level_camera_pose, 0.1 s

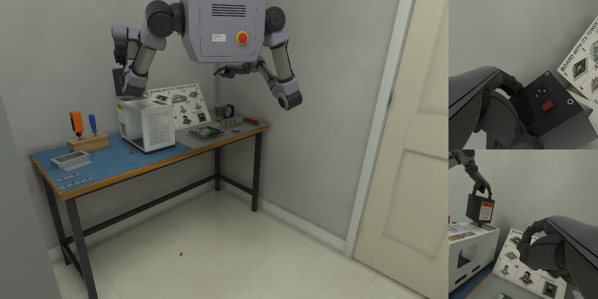R -6 244 1590, -61 79 -6, -67 -47 58, 0, tips 33 78 95, 26 110 121, 5 40 64, -11 38 58, -27 36 55. L -536 186 1580, -1 100 6, 35 6 -93, 80, tips 14 1 126, 25 -94 126, 5 -94 126, -12 -43 56, -28 -40 51. Base. Camera 1353, 0 38 92, 100 -1 0
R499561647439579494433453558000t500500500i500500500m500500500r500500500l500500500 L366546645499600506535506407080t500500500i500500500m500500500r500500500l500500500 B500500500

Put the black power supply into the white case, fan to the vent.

R498561648439579494433453557000l500499501 L368546649496600506549507413065t503455496i499521501m499526497
